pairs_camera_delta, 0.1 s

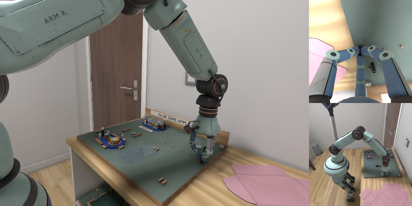R 171 186 584, -5 97 22, -8 -23 97, 6, tips 0 -11 146, 9 5 146, -10 6 146. Base. Camera 357, 4 -97 -23

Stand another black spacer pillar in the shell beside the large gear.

position x=+1 y=-15 z=-3 grip=-6 thumb thumb_x=+0 thumb_y=+9 thumb_z=-5 index index_x=-12 index_y=-7 index_z=-7 middle middle_x=+12 middle_y=-7 middle_z=-7 | base forward=+0 left=+0 turn_left=+0.0
